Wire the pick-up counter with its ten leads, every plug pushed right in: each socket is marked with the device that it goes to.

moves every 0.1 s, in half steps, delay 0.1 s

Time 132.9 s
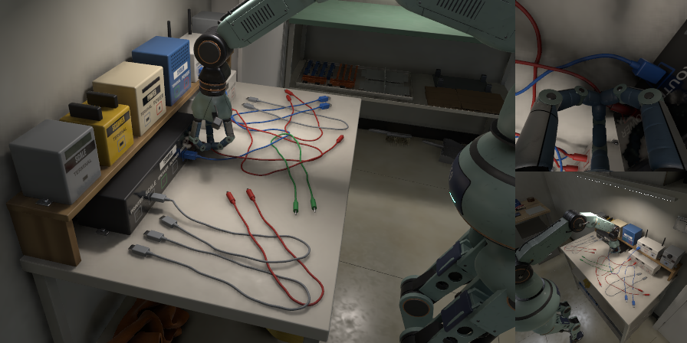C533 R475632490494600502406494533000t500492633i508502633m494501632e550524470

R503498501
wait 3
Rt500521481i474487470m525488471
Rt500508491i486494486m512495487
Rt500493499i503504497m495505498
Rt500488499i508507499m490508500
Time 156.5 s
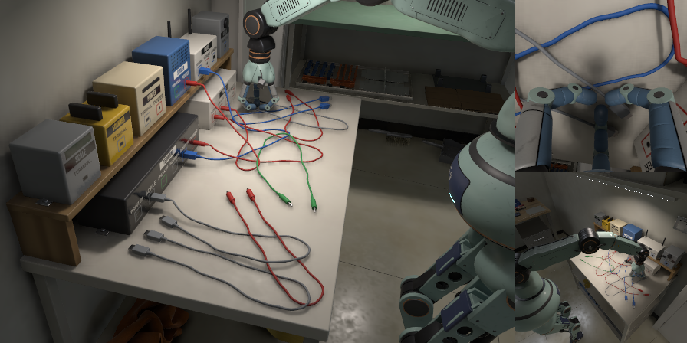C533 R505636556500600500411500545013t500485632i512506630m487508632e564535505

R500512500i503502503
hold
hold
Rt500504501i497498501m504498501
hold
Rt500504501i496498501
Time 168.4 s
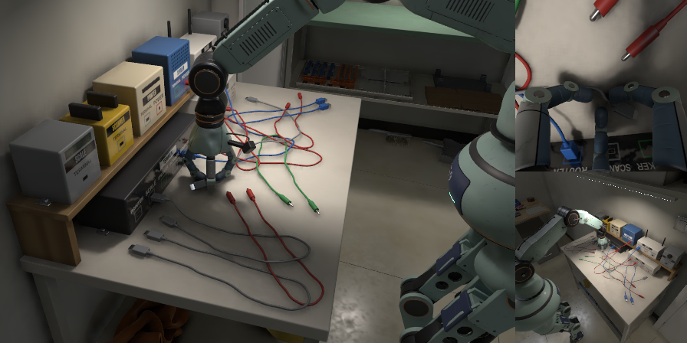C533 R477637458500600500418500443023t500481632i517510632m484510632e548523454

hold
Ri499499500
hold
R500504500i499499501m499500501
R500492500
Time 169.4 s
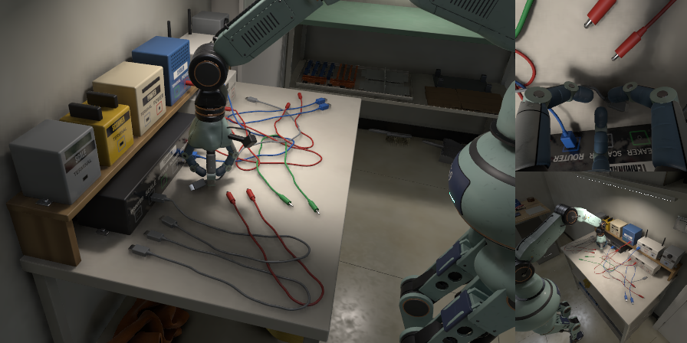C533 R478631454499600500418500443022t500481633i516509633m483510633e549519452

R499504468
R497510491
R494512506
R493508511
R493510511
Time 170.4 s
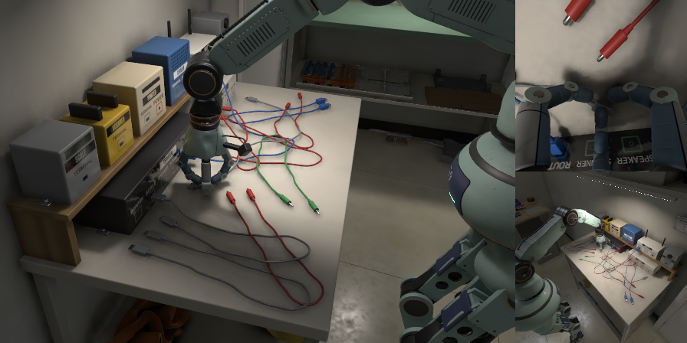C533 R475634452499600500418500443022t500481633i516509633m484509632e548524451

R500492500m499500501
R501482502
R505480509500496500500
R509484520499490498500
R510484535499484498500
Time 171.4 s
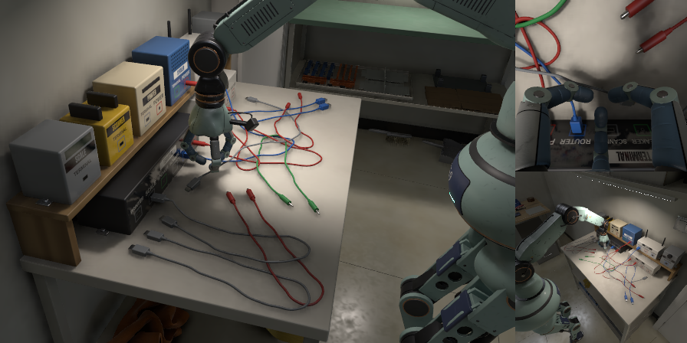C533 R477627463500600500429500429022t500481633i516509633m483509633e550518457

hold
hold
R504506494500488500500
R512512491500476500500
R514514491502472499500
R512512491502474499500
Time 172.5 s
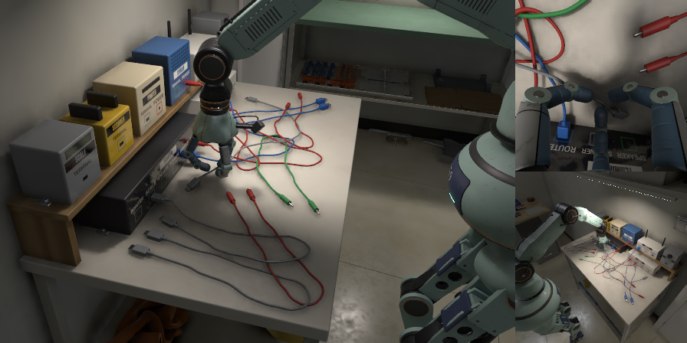C533 R479630461500600500446500416022t500481633i516509633m483509633e550518455

R469496492500496500500t500503500i498499500m502499500
R470502494500492500500t500505497i493496495m507496496
R482512496t500499501i501500501m499500501
R493518498t500499501i502501501
R500520500
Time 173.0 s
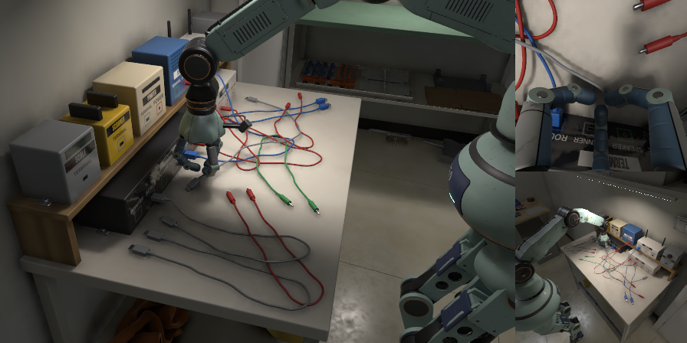C533 R473631460500600500449500414013t500484631i511507631m488507631e547525455

R500516500m499501501
R500510500
hold
hold
hold
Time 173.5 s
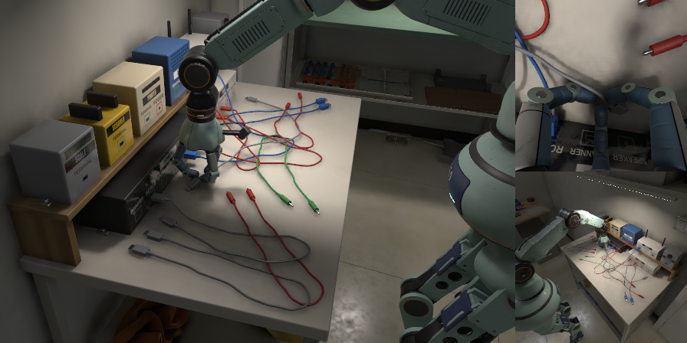C533 R473634460500600500449500414017t500483633i514508632m486508632e547526455

Rt500505500i496498500m504498500
hold
Rt500505500i496497500m504498500
Rt500505500i496497500m504497500
Rt500504500i496497500m504497500
Rt500505500i495498500m500500499
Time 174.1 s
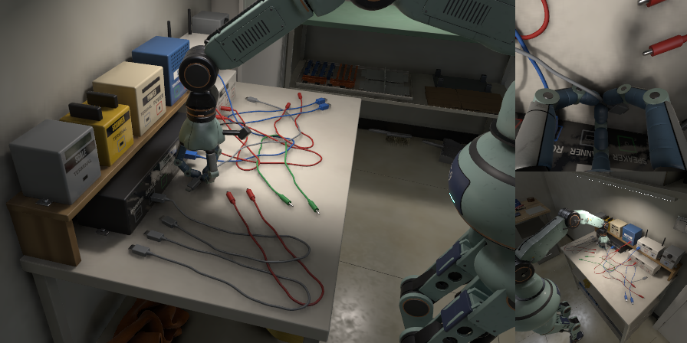C533 R473634460500600500449500414005t500490633i510505633m490505633e547526455

Rt500505499i495497499m500501499
Rt500506499i494497499
Rt500504499i499499498
Rt500505496i493495494m507497496
Rt500506495i491494493m508496495
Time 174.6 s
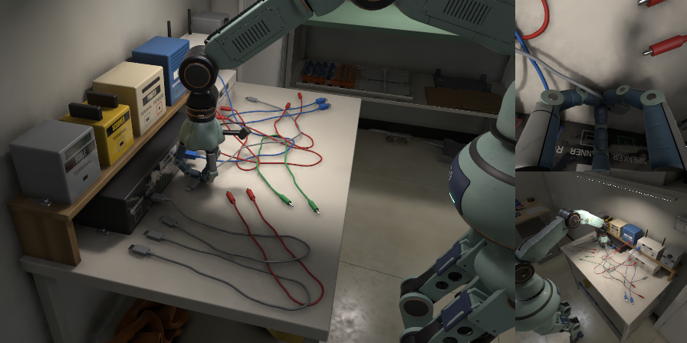C533 R473634460500600500449500414003t500494634i508506634m490506633e547526455

Rt500505496i492494494m507496496
Ri492494494
Rt500505497i491493494m507496496
Rt500506496i491493493m507496495
Ri490493492m508496494
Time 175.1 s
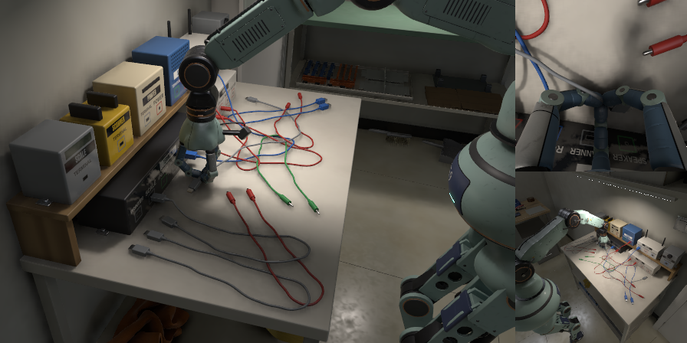C533 R473634460500600500449500414001t500494633i507506634m491504632e547526455

R500502500i490493492
R500508500
R500510500m508496494
R500508500
R502500499
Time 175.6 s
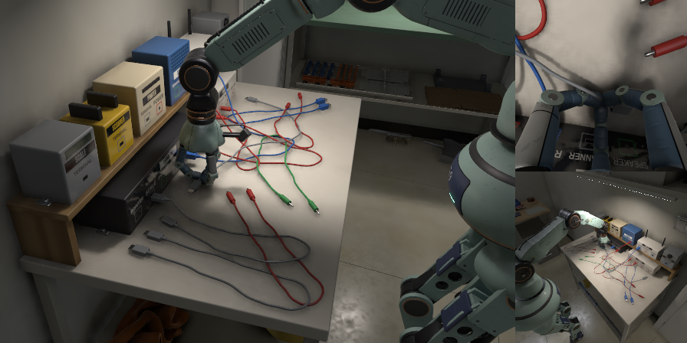C533 R473635460500600500449500414000t500494632i507505634m492504632e547527455

R504488499
R508476497
R510466498
R508470499t500506496
R504486499
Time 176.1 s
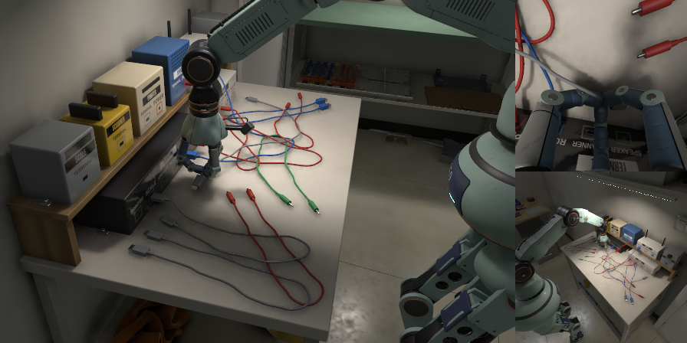C533 R475629459500600500449500414000t500494632i507505633m492504632e549521454

hold
R500500500
hold
hold
R501500497499514504500
R502500493498530507500t500509494i486491489m512494491
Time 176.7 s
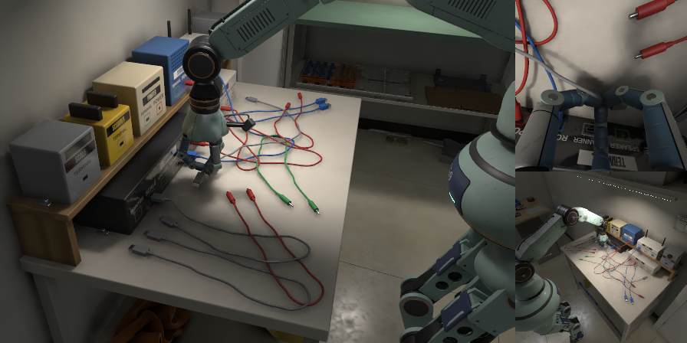C533 R475629459499600500445499416000t500494632i507505633m492504632e549520454

R503500490496548512500t500511491i483489485m514492488
R504502488495562517500
R506502487494568517500t500512491i482489484m516492487
R505502485493568515500t500514489i479488481m518491484
R503504486495564515500t500515488i478487479m520490482
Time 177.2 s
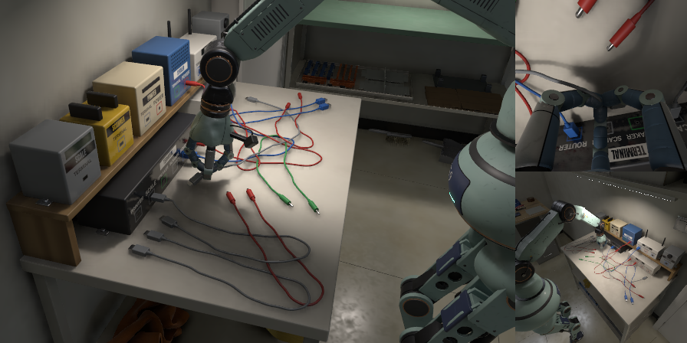C533 R476629456485599500410486459000t500496632i507504632m492503631e552512453

R500506489497560514500t500515487i478487478m520490481
R498506490497560514500t500513489i480488481m518491484
R498506488497560514500t500510492i484490486m514493488
R500508487495556515500m514493489
R498508490493552515500
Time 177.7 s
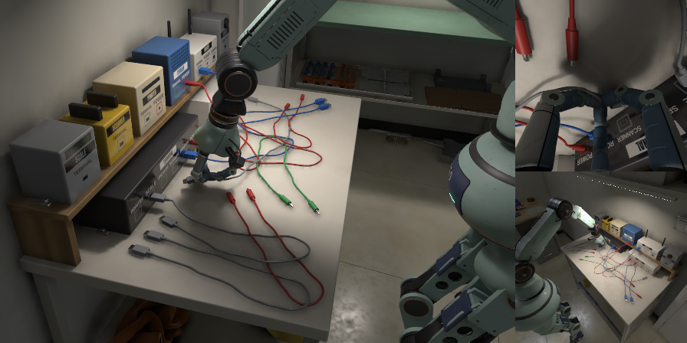C533 R475631453474596508404473512000t500495632i507504632m493503631e553510449

R499506492492542514500
R500504494493530509500
R499502498496516506500
hold
hold
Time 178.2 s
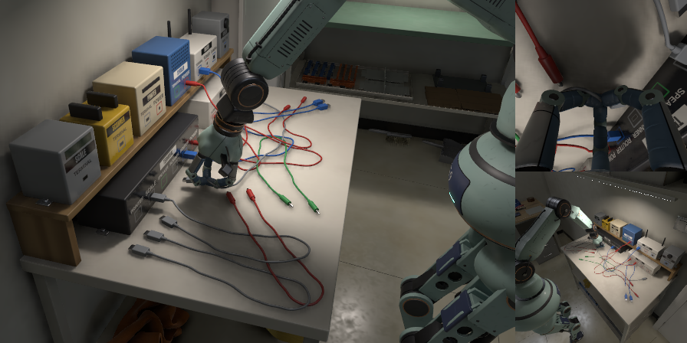C533 R475632452469594510412467535000t500495632i507504632m492503631e554509448

hold
hold
hold
hold
hold
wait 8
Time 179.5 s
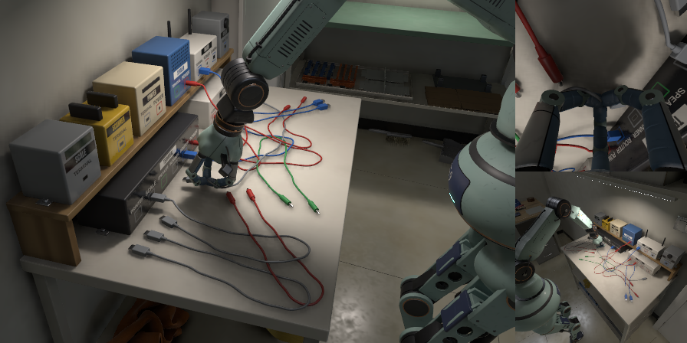C533 R475632452469594510412467535000t500495632i507504632m492503632e554509448

hold
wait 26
R496498506499504498500
R491494516501508497500
R484492525504512499500
R479490529506514498500
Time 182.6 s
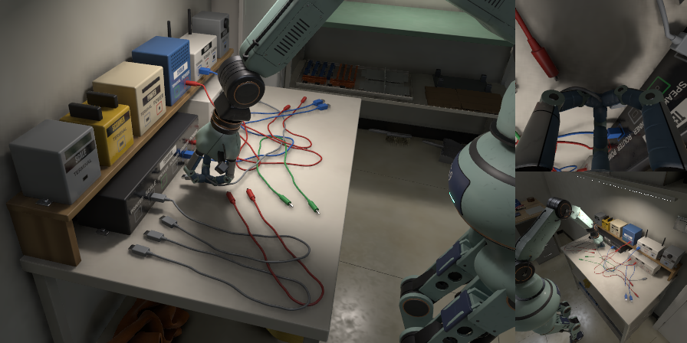C533 R473631455471595513414468539000t500495632i507504632m492503632e553511449

R482490526504512499500
R487494517502510499500
R491498512502506499500
R492502507
R493504505
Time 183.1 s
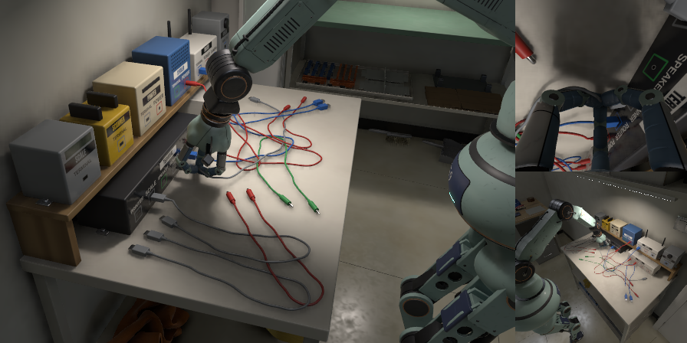C533 R469630460473595517417468545000t500495632i507504632m492503632e552513450

R495504504
R495502504
R495502504
R495502504
R495502504
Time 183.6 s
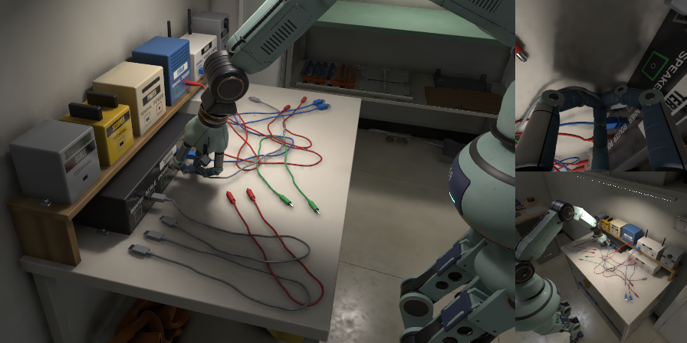C533 R468630461473595517417468545000t500495632i507503632m492503632e551515450

Rt500513490i481489483m517492485
Rt500515487i478488479m520491481
Rt500517485i476487475m522489478
Rt500519483i474485471m524488474
Rt500521481i472484468m526487471
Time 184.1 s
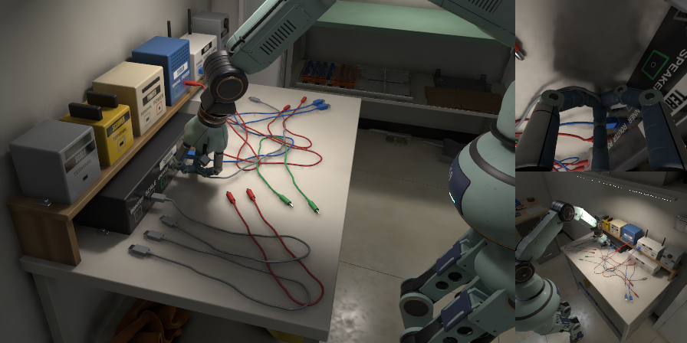C533 R468630461473595517417468545000t500495631i507503632m493502631e551515450

Rt500522480i471484466m527487469
R498504501
R496508499
R496510499
hold
R492502501
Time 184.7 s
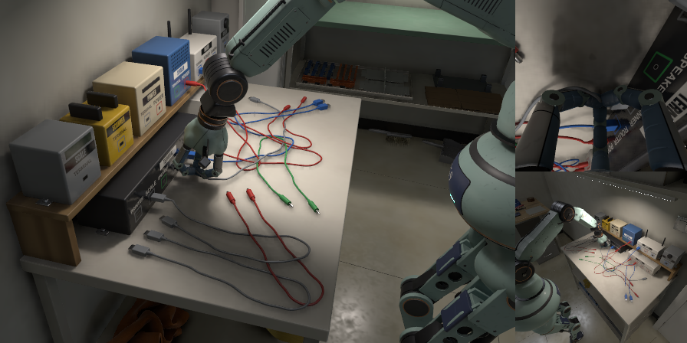C533 R468632461473595517417468545000t500496631i507503632m493502631e551516450

R488502502
R484500504
R482500504
R482500502
R482500502
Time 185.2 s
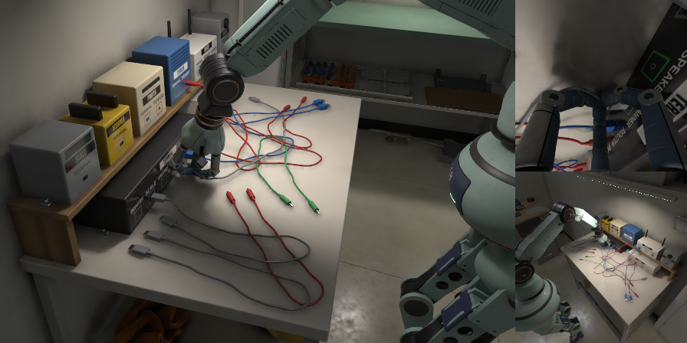C533 R466632461473595517417468545000t500495631i507502632m493501631e550517450

R479500506
R477502506m527488470
R477506506
R478506504
R480500503
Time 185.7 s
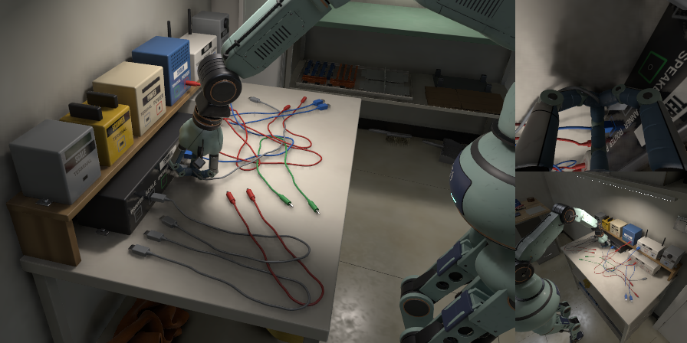C533 R466632461473595517417468545000t500494631i507501631m492499630e549519450

R480494503
R486496503
R492500501
R498500501t500523479
R502500499
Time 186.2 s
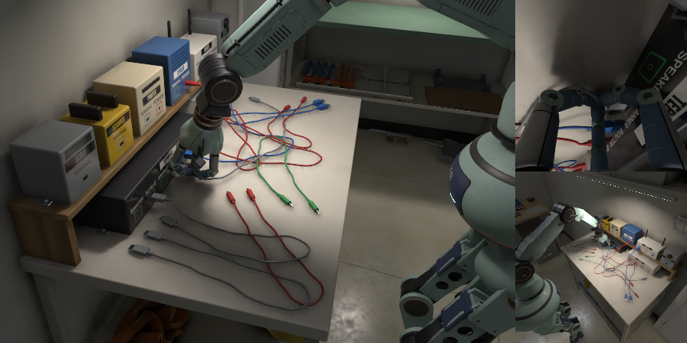C533 R466632461473595517417468545000t500494631i506501631m492500630e550517450

hold
R499500503500500500500
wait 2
Rt500521481i472486469m526488472
Rt500512488i481491481m518493483
Rt500496498i499501496m502502497
Rt500487501i509507501m492508502
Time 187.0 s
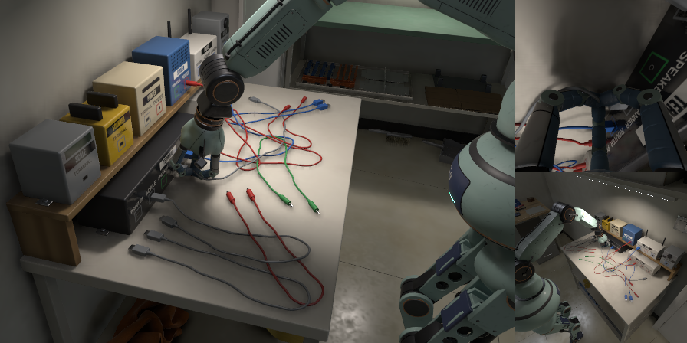C533 R466632461472595517417468545000t500494632i507502632m492501630e550517450

Rt500486502i511509502m490509503
R499498498t500487502i511510503m490511504
Rt500491500i508509502m495505501
Rt500494500i505507501m499501500
Ri501501501m501499500
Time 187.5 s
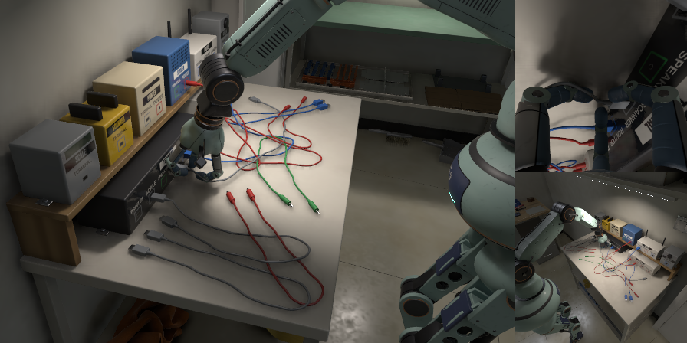C533 R466632461472595517417468545027t500479632i519512633m482511633e550517450

Rt500498501i498498500
Rt500499501i497497500
Rt500500501
Rt500500501
R502500499500498500500t500492501i505503500m494503500
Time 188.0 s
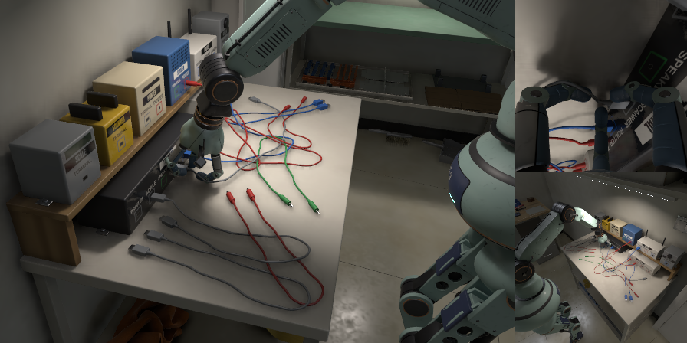C533 R466632461472595517417468545025t500478633i518510633m483510633e550517450

R504498499500494500500
R508498499500490500500t500491500
R516498498500484500500t500494500
R523494498500480500500
R527490499500478500500
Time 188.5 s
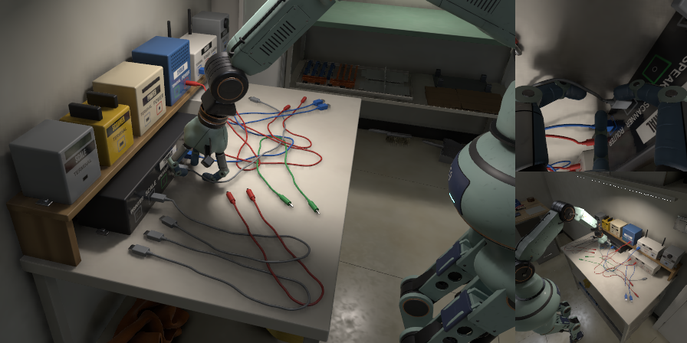C533 R469631461470595514412467535038t500471632i523513633m478513633e552513451

R530484500500480500500
R530472500t500500501
R526458497t500504500
R523446494t500505500
R519448493
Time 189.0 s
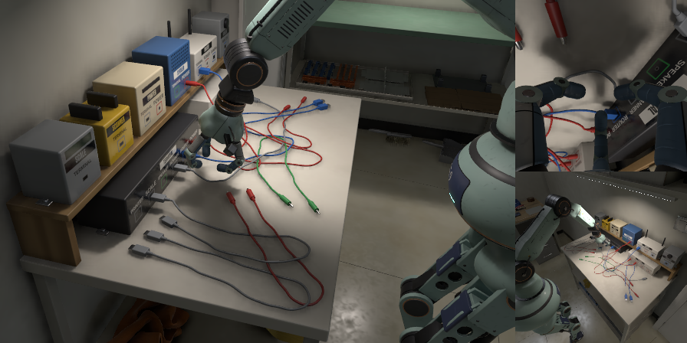C533 R476622460469594511409467527038t500472633i523513633m478513633e558502452

R509470495
hold
hold
hold
R506500498503488497500t500504500i495497500m505497500
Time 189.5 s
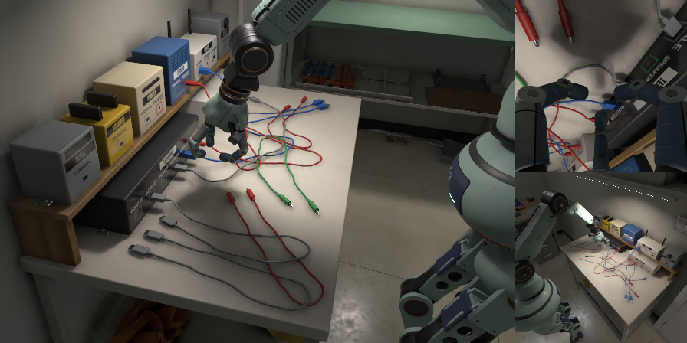C533 R477618459469595511409467527037t500474633i523513633m478513633e560499451

R511500496506476494500
R517502489511458490500t500504500
R522502485514442486500t500504500i497498500m503498500
R526500484516434486500
R528500483516430486500t500501499i496498498m504498498
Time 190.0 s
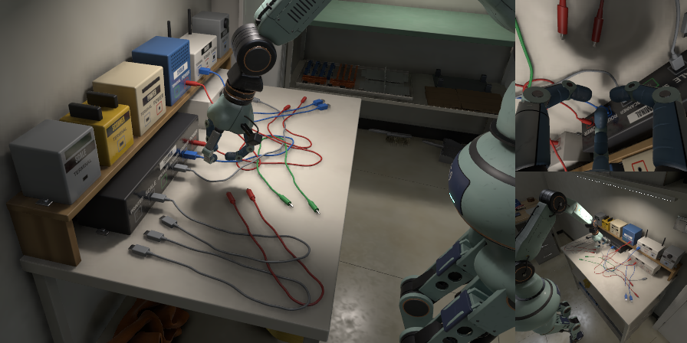C533 R483618456475596509404477482024t500480633i517510633m483510633e561498450

R528502483515428484500t500505496i490494494m510495494
R529502485513426483500t500501500i500500499m500501500
R529502485511426483500i503501502m497502502
R528502483512426485500i505503503
R528502483510426486500
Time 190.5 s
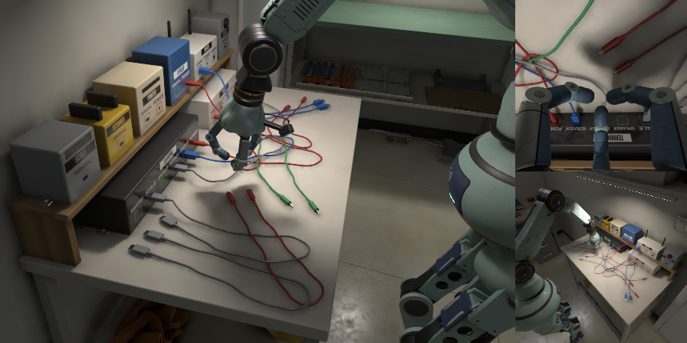C533 R491619452483598507437495423021t500481633i516509632m484509632e562496449

R528500483508426486500
R528500483506426487500
R528502483504426488500
R528502483503424486500
R528502483502424487500
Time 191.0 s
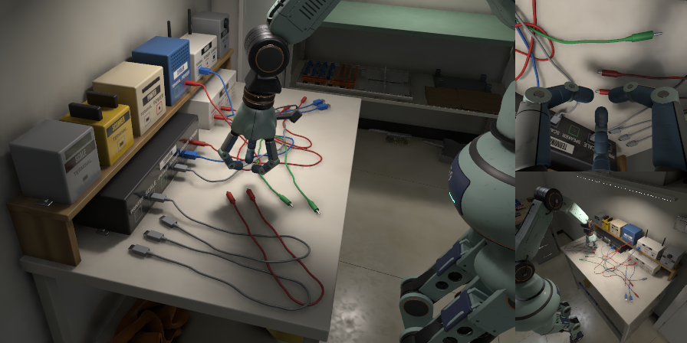C533 R499619447492600503502504400022t500481633i516510633m484510633e564494448

R528502483500424489500
R528506483500426489500
R521518488499442492500
R516532490498456494500
R509534495499476496500
